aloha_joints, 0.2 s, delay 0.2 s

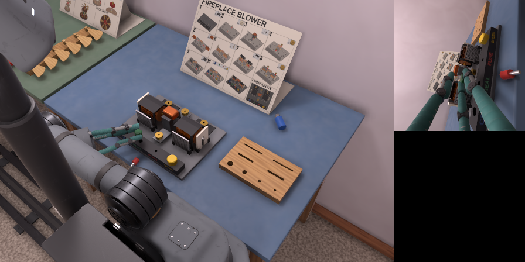R joints -92 -2 79 75 -102 126 -37, 281 433 94, 87 -50 -6, -46 -74 -50, 28. Torso joints 685. Base. Camera -145 -198 940, 49 43 -76, 63 -78 -3
[-1.606, -0.034, 1.376, 1.304, -1.787, 2.204, -0.645, 0.22, 0.685, 0.000, 0.000, 0.000]

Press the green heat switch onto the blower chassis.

[-1.604, -0.035, 1.401, 1.277, -1.782, 2.199, -0.644, 0.13, 0.685, 0.000, 0.000, 0.000]
